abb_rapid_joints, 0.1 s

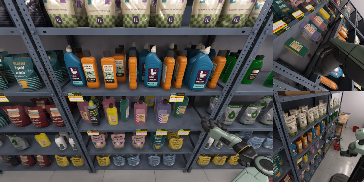R joints 64 33 83 89 -84 -156, 590 -465 1007, 96 -28 4, 28 96 0, 53, tips 20 20 148, 31 92 150, 8 92 150, -13 48 79. Torso joints 509. Base. Head 0 31. Camera 120 0 1513, 85 0 -52, 0 -100 0
MoveAbsJ [63.8,33.1,82.6,89.2,-84.4,-155.7], vmax, fine, tool0;
g_MoveTo 52.8;
Set_thumb [19.5,20.3,148.2];
Set_index [30.7,92.3,150.4];
Set_middle [8.3,92.2,149.9];
Set_ring [-13.3,48.2,79.4];
Set_torso [509.4];
Set_base [0.0,0.0,0.0];
Set_head [0.0,31.5];

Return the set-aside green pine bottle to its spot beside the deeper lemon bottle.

MoveAbsJ [64.3,33.2,82.5,89.6,-85.1,-155.8], vmax, fine, tool0;
g_MoveTo 53.2;
Set_thumb [19.6,20.3,148.2];
Set_index [30.7,92.8,150.3];
Set_middle [8.0,92.6,149.3];
Set_ring [-13.3,48.2,79.5];
Set_base [-0.3,0.0,0.0];
